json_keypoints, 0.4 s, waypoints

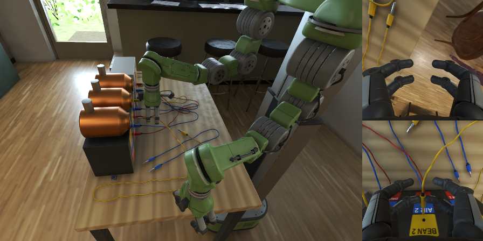R 532 -15 129, 3 0 -100, -1 100 0, 37, tips 18 -25 142, 18 29 144, -18 11 133, -18 -11 133. L 420 401 99, 0 0 -100, -49 87 0, 34, tips 18 25 131, 18 -25 131, -18 -25 130, -18 25 131. Base. Camera 519 620 672, -14 -74 -66, -99 13 6
{"right": {"points": [528.4, -15.5, 248.9, 532.4, -43.7, 128.9, 531.7, 13.3, 129.0], "thumb": [18.2, -24.5, 141.7], "index": [18.4, 28.5, 144.1], "middle": [-18.4, 11.4, 133.1], "ring": [-18.4, -11.3, 133.1]}, "left": {"points": [420.2, 400.9, 219.0, 407.0, 424.1, 99.0, 433.1, 377.4, 99.0], "thumb": [18.2, 24.5, 131.0], "index": [18.4, -25.0, 130.6], "middle": [-18.4, -24.7, 130.4], "ring": [-18.4, 24.6, 130.7]}, "base": [0.0, 0.0, 0.000]}

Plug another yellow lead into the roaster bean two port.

{"right": {"points": [536.9, -14.0, 250.2, 540.9, -42.3, 130.2, 540.2, 14.7, 130.3], "thumb": [18.2, -24.5, 142.0], "index": [18.4, 27.6, 143.7], "middle": [-18.4, -2.8, 125.3], "ring": [-18.4, 1.9, 125.3]}, "left": {"points": [420.4, 400.9, 218.9, 407.2, 424.1, 98.9, 433.2, 377.6, 98.9], "thumb": [18.3, 24.4, 131.0], "index": [18.4, -25.6, 131.0], "middle": [-18.4, -24.8, 130.4], "ring": [-18.4, 24.4, 130.7]}}
